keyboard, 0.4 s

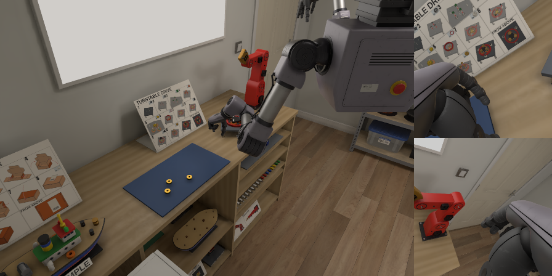R 488 247 1496, 0 100 0, -1 0 100, 96, tips 15 -12 123, 26 105 124, 5 106 125, -16 106 122, -40 102 103. L 57 772 1249, 0 100 0, 83 1 -56, 28, tips 15 -16 125, 23 -74 126, 5 -43 74, -11 -40 66, -27 -37 59. Base. Camera 891, 0 54 84, 100 0 0

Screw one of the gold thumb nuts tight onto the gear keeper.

L> a54 f23 s97 q13 x4 index -1 1 0 middle 0 -1 -1 ring 0 1 0
